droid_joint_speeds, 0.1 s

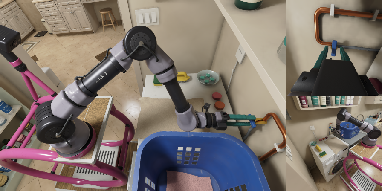R joints -36 61 -33 108 40 -78 135, 989 1 1049, 100 0 0, 0 0 -100, 40. Camera 653 -345 1639, -16 63 -76, 99 9 -13

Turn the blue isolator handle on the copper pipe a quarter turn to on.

[0.00, 0.00, 0.00, 0.00, 0.00, 0.00, 0.00, 1.00]
